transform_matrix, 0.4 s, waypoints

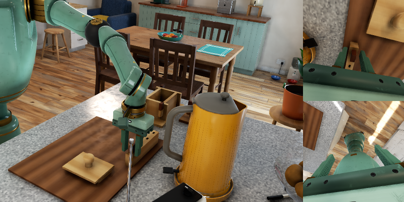R 346 -44 447, 0 0 -100, 0 -100 0, 110. L 555 514 64, 0 0 -100, -66 -75 0, 34. Base. Camera 1275 375 568, -88 23 -42, 22 97 8
right matrix: 1.000 0.001 -0.004 0.346 0.001 -1.000 0.000 -0.044 -0.004 0.000 -1.000 0.447; gripper: 0.110
left matrix: 0.748 -0.664 -0.001 0.555 -0.664 -0.748 -0.002 0.514 0.001 0.002 -1.000 0.064; gripper: 0.034
base: 0.000 0.000 0.000

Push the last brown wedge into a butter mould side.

left matrix: 0.754 -0.657 -0.001 0.556 -0.657 -0.754 -0.002 0.515 0.000 0.002 -1.000 0.065; gripper: 0.000
